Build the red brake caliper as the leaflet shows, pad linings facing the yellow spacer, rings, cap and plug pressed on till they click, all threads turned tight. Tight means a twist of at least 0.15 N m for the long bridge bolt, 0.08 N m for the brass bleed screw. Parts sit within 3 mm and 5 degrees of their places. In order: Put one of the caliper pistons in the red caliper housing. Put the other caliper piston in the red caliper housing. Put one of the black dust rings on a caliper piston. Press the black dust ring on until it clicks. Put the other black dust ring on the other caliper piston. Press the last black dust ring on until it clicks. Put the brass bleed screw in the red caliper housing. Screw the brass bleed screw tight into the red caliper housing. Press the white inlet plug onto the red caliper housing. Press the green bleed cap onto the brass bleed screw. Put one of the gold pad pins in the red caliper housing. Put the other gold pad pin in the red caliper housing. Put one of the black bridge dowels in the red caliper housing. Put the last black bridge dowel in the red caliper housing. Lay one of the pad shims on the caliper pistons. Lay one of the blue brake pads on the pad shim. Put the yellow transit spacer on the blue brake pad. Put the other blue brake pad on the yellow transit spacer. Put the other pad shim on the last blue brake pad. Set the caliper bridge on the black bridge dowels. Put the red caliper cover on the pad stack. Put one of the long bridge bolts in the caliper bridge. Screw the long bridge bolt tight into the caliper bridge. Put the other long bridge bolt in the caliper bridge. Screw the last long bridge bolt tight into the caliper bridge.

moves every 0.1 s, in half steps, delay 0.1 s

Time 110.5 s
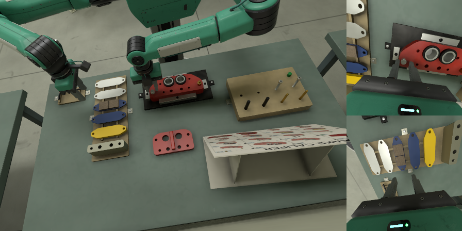C563 R396651354500600500514500401041e322600410 L461667367501600500599499513026e552598379

L584466510
L598472511
L604478512
L604482512
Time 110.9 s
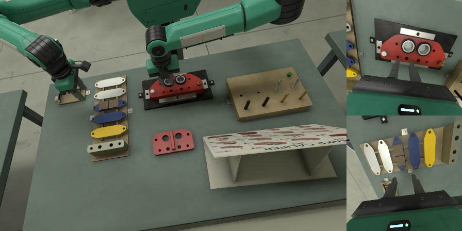C563 R397651354500600500514500401041e322600410 L478662369500600500599500513026e566595383

L606484511
L606488511e594490550
L606490511e589490555
L606492509e586496560
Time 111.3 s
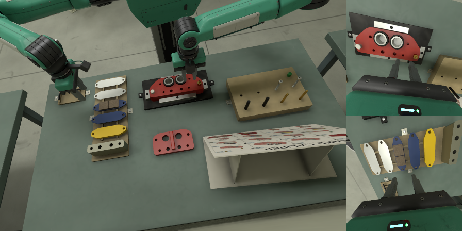C563 R396651354500600500514500401041e322600410 L500659371500600500599500513026e587593393

L606492509e583500565
L606494511
L606496511
L606498511
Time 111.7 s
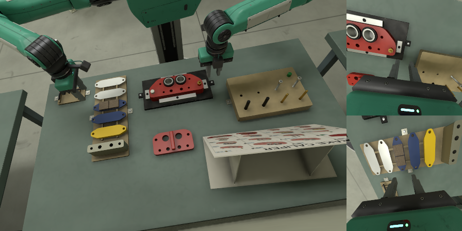C563 R396651354500600500514500401041e322600410 L523657373500600500599500513026e606592407

L608498511
L606498511e560504584
L608500511e552502583
L606502511
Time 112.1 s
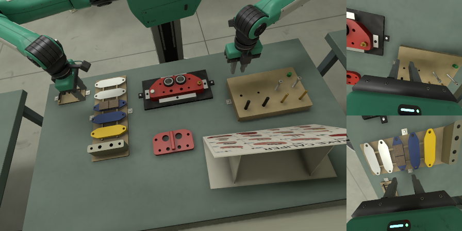C563 R396651354500600500514500401041e322600410 L549657375500600500599500513026e623594430

L606504511
L606504511
L606506511
L604510511e522508569
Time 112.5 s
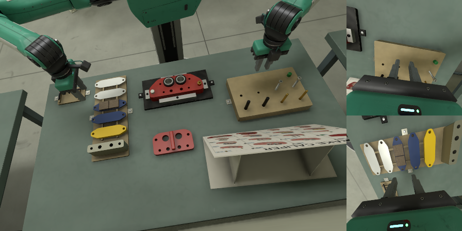C563 R397651354500600500514500401041e322600410 L569658376500600500599500513026e630597444

L604514511
L602518512
L587522509
L571524508
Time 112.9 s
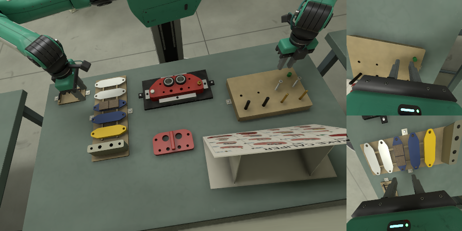C563 R397651354500600500514500401041e322600410 L593663378499600500599501513026e635600461

L544524505
L521520504
L507510503
hold
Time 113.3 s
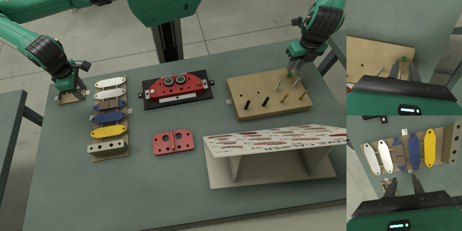C563 R397651354500600500514500401041e322600410 L599667379500600500599500513026e635602464

hold
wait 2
L498498500
hold
L498498500
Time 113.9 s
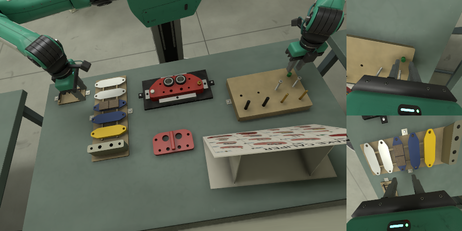C563 R397651354500600500514500401041e322600410 L599667379500600500599500513026e635602464

hold
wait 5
L498506500500498500500
L498514500
L498524500
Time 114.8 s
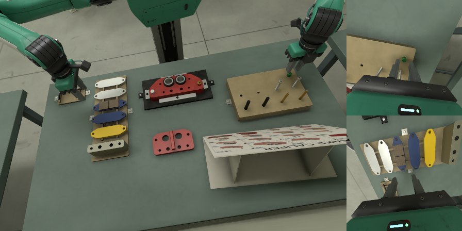C563 R397651354500600500514500401041e322600410 L599668378500600500599500514026e635602464

L498530502
L500524502
L500516502
hold
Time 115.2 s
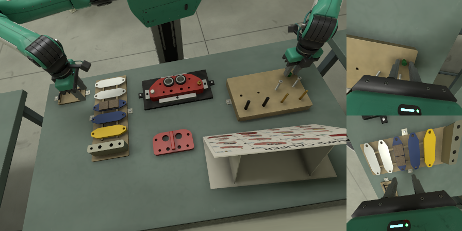C563 R397651354500600500514500401041e322600410 L599673378500600500599500514026e635604463

hold
L498498502498500500473
hold
L500498502
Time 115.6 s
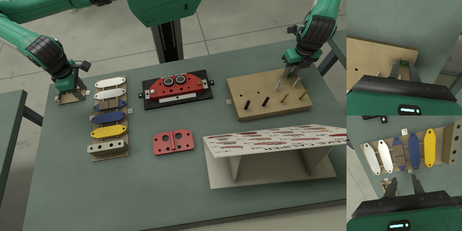C563 R397651354500600500514500401041e322600410 L599674378500600500599500514014e635604463

hold
hold
hold
L494486501
L484474499e498488490
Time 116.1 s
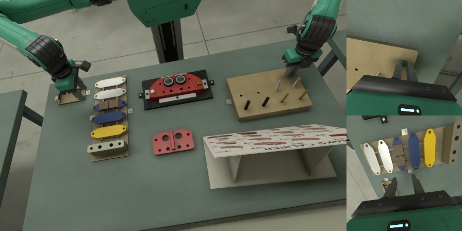C563 R397651354500600500514500401041e322600410 L598673378500600499599501514014e635604463

L453466497e494484473
L424464497e492484459
L403466495e489488447
L397472494e483484434
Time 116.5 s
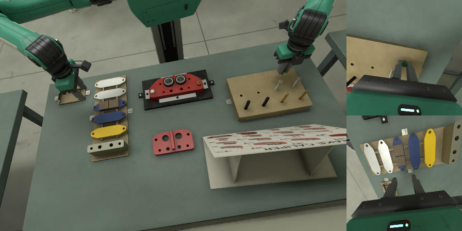C563 R397651354500600500514500401041e322600410 L584666377500600499599500514014e634600456

L393478495
L391480496
L391482496
L391484496
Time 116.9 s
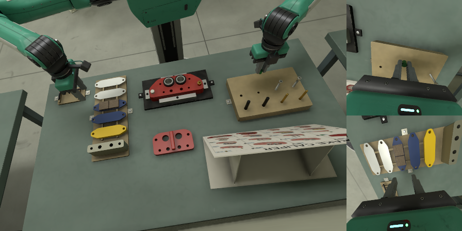C563 R397651354500600500514500401041e322600410 L564662376500600500599500514014e630598444

L391486496e456484413
L391488498e447484411
L391490496e444486413
L393494495
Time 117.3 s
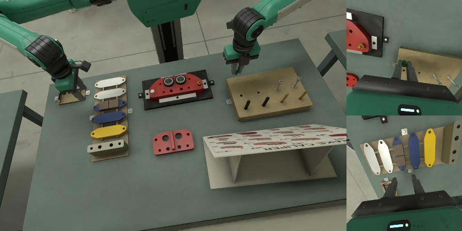C563 R396651354500600500514500401041e322600410 L537660375501600500599500514014e617594420

L391496496
L393500497
L406506499
L424512499e440502447
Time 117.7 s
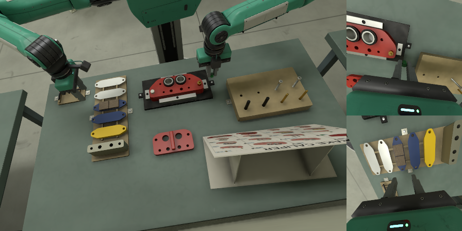C563 R396651354500600500514500401041e322600410 L517660374501600500599499514014e605594407

L451516500
L476514501
L492508502
hold
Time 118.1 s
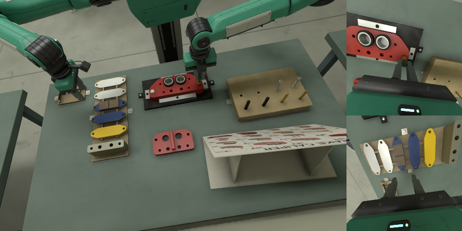C563 R396651354500600500514500401041e322600410 L507663373500600500599500514014e596595398

hold
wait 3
L505500503
hold
hold
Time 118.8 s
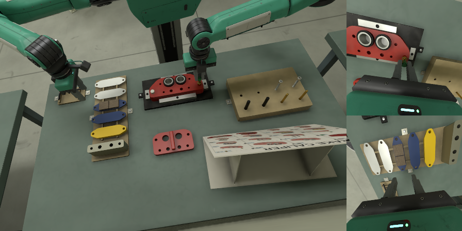C563 R396651354500600500514500401041e322600410 L507663373500600500599500514014e596595398

hold
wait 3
L501502504
L499508504
L499512504500502500500
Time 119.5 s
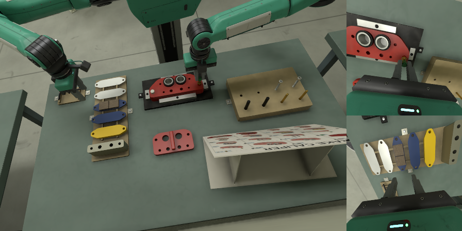C563 R396651354500600500514500401041e322600410 L507664374500600500599500514014e596595398

L500512502
L502514502
L503516504
L501516504
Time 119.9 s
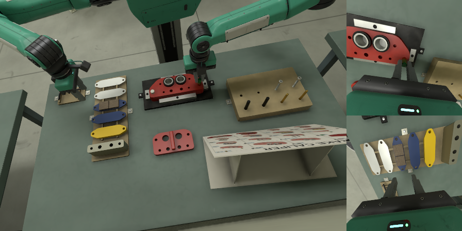C563 R396651354500600500514500401041e322600410 L507667374500600500599500513014e596597398

L500514502
L500512502
L500514502
hold
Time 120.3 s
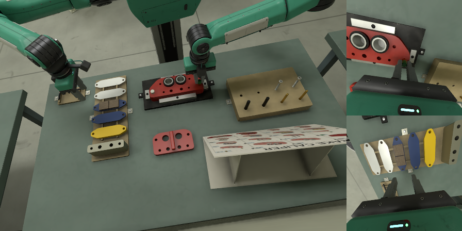C563 R396651354500600500514500401041e322600410 L507669374500600499599500513014e596598398

hold
L500510502
L500504502
L500498502
L500492502
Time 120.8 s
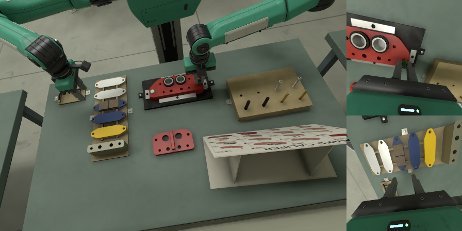C563 R396651354500600500514500401041e322600410 L507669374500600500599500513014e596598398

hold
hold
L500492502500500500511
hold
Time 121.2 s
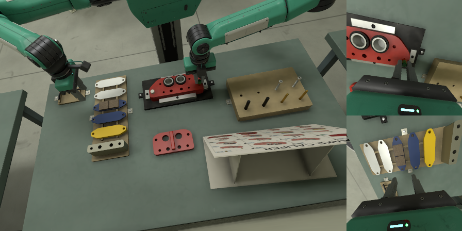C563 R396651354500600500514500401041e322600410 L507669374500600500599500513014e596598398

hold
hold
hold
hold
hold
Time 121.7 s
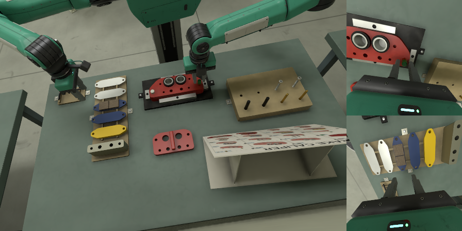C563 R396651354500600500514500401041e322600410 L507668374500600500599500513025e596598398

L503486504
L506474501
L525466495
L550464486500500500497
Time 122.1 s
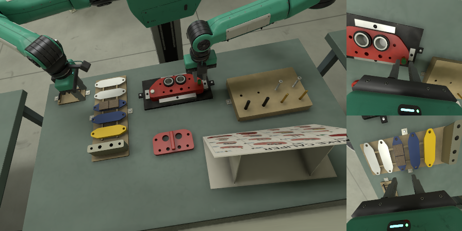C563 R396651354500600500514500401041e322600410 L509664373501600500599499513025e598596399

L575466479
L591472473e555488552
L596476470e554490554
L596480470e548492554
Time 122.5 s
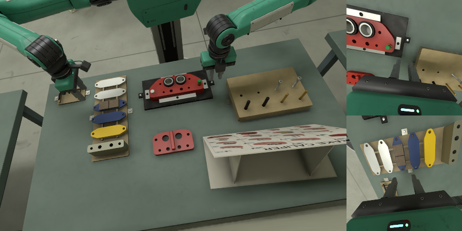C563 R397651354500600500514500401041e322600410 L527657367500600500599500513022e609593410

L598484470
L598486470
L600486470
L598488472
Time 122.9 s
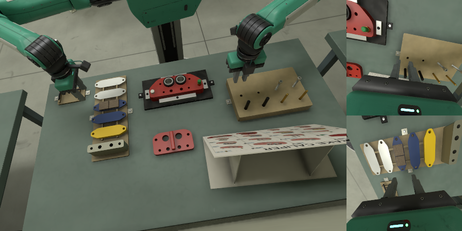C563 R396651354500600500514500401041e322601410 L546654361500600500599500513022e616593419

L598492472
L598494470
L600498470e515500525
L596502470
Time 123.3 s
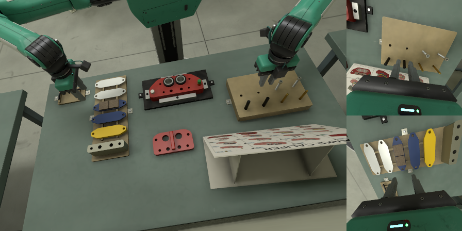C563 R396651354500600500514500401041e322601410 L567653354500600500599500513022e622595428

L583506475
L566510483
L543512489
L522514496
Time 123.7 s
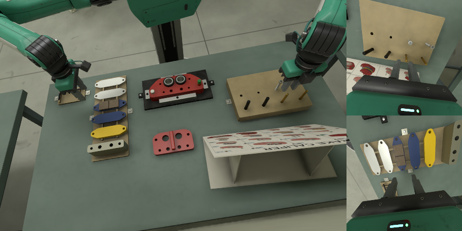C563 R397651354500600500514500401041e322600410 L584655348500600500599500513022e625596432

L508508498
hold
hold
hold
hold
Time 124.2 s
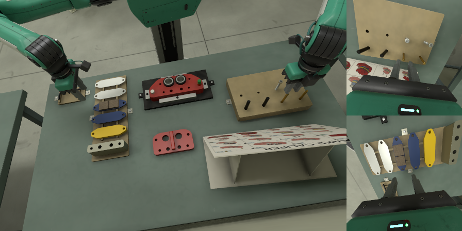C563 R397651354500600500514500401041e322600410 L585656348500600500599500513022e625597432

hold
L498498502
hold
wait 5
L500510500
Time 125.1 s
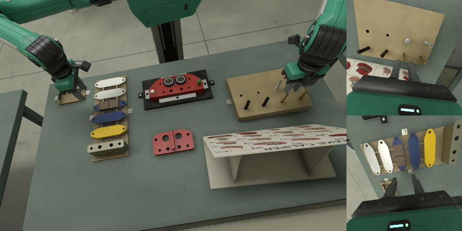C563 R397651354500600500514500401041e322600410 L585656348500600500599500513022e625597432

L498522500
L498534500
L500538502498500500500
L500532502
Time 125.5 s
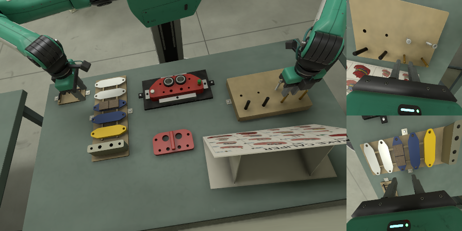C563 R396651354500600500514500401041e322600410 L584663347500600500599500513022e625599431

L501524504
hold
L500502502
hold
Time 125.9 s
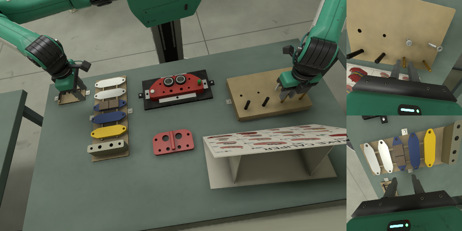C563 R397651354500600500514500401041e322600410 L585666347500600499599500513022e625601432

L500498502500500500478
hold
hold
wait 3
L500484502
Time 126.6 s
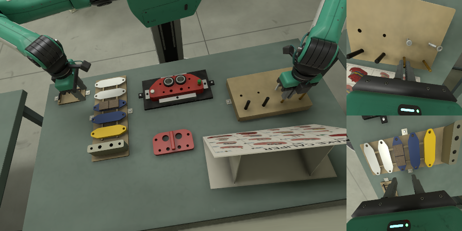C563 R397651354500600500514500401041e322600410 L585666347500600500599500513006e625601432

L500468502
L500450502
L497440505e498474500
L480444520e498470502
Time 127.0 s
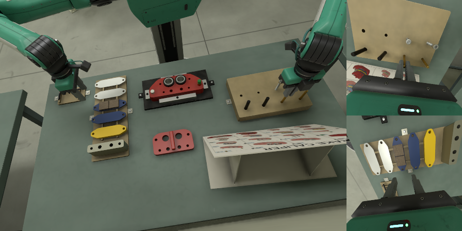C563 R397651354500600500514500401041e322600410 L585660347500600499599500513006e625599432

L460456537
L441466553
L429474563
L419478565
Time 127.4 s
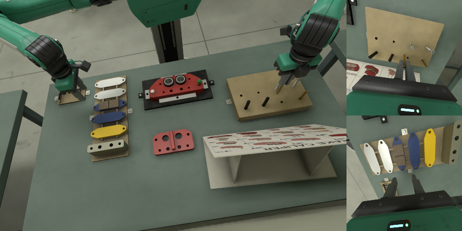C563 R396651354500600500514500401041e322600410 L577651354500600499599500513006e626594434

L413482565
L410486559
L409488555e485482475
L406490550e476480462
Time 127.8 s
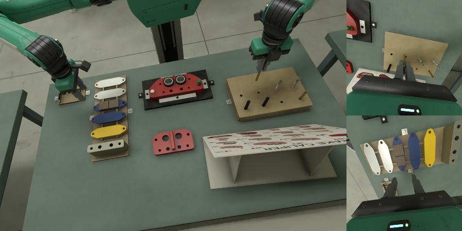C563 R396651354500600500514500401041e322600410 L559647368501600499599499513006e625592434

L403490544e470484451
L400492541e462484442
L399494535e454484436
L398496529500500502500e443482430
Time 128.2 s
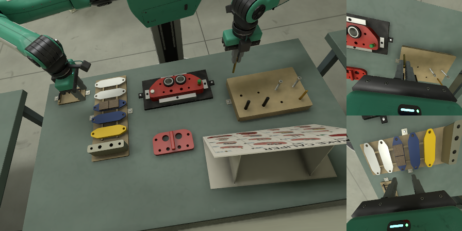C563 R396651354500600500514500401041e322600410 L538646378501600500599499513006e618587424

L395498523
L396498519
L395500513
L393502507e412490428
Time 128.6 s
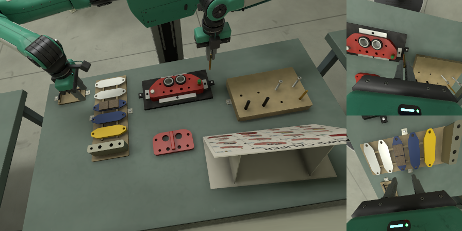C563 R396651354500600500514500401041e322600410 L515645383501600500599499514006e604584408

L394504503e409490435
L395504497e404496440
L398508490e403502446
L399512486e405506452
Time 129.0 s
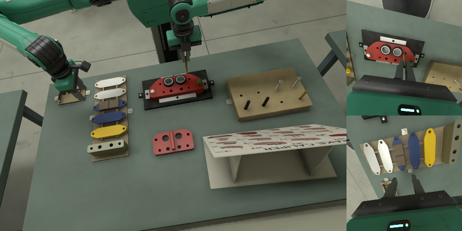C563 R396651354500600500514500401041e322600410 L492646383501600500599499513006e584582393

L401516483e404510458
L415520483e416512468
L434522485
L462522491
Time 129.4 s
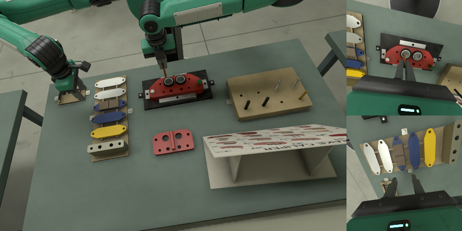C563 R396651354500600500514500401041e322600410 L471650379501600500599499513006e563583384

L485520497
L498510498
hold
hold
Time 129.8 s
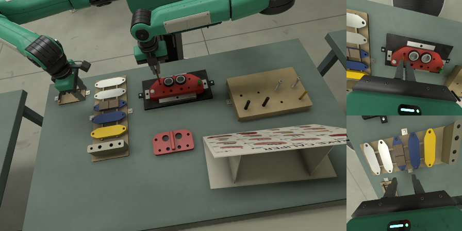C563 R396651354500600500514500401041e322600410 L465654378500600500599500513006e557586382

hold
hold
L505498503
hold
hold
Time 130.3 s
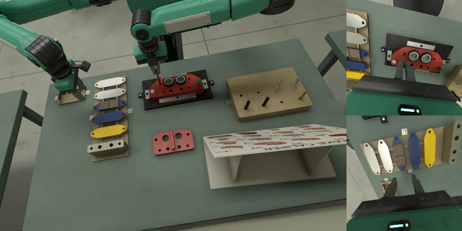C563 R396651354500600500514500401041e322600410 L466654378500600500599500513006e557586382

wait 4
L501504504
L501508504
L501510504
L500510502
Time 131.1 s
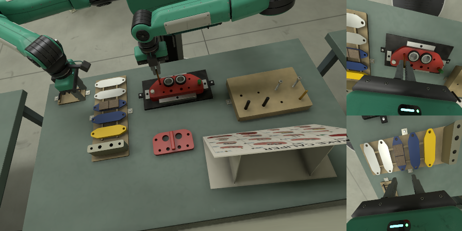C563 R396651354500600500514500401041e322600410 L466655378500600500599500513006e557586382

L502510502
L502512502
L500516502
L501520504
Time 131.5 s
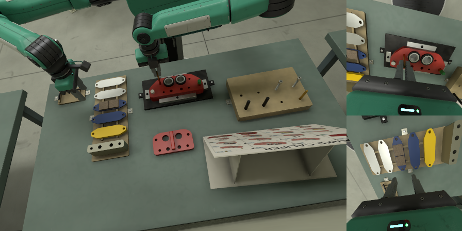C563 R396651354500600500514500401041e322600410 L466658378500600500599500513006e557588382

L501518504
L500512502
hold
hold
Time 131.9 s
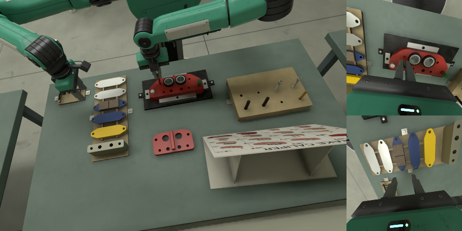C563 R396651354500600500514500401041e322600410 L466662378500600500599500513006e557590381

L503500504500500500512
hold
hold
hold
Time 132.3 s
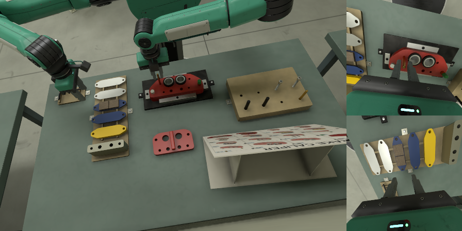C563 R396651354500600500514500401041e322600410 L466662378501600500599499513018e557590381

L500498502
hold
hold
hold
L502484502
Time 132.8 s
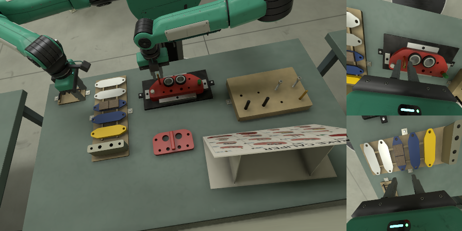C563 R396651354500600500514500401041e322600410 L466662378501600500599499513018e557590381

L502466502
L504452501
L512446500
L542448494500498500500
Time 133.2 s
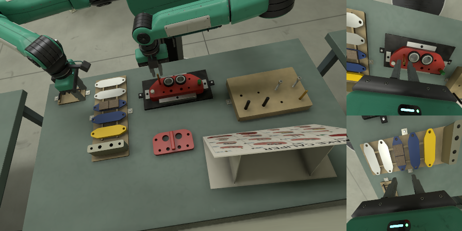C563 R396651354500600500514500401041e322600410 L466656378501600500599500513018e558587382

L573458489500496500503
L597470484500496500500
L606478481500494500500e596490540
L608486480500494500500
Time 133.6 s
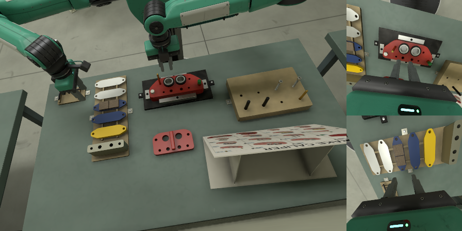C563 R396651354500600500514500401041e322600410 L480647375500600500599500516021e571583387

L610488480500494500500
L611492482500494500500
L611492482500494498500
L611496482502494498500
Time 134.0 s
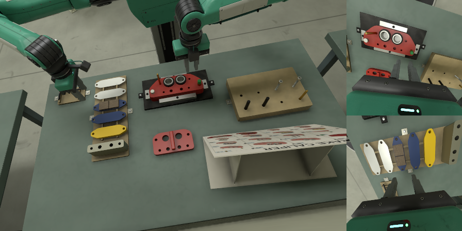C563 R396651354500600500514500401041e322600410 L503645370499600500598501520021e592583398

L608496480500494500500e569506559
L610498480500494500500
L611500482500494498500
L611502482500494498500
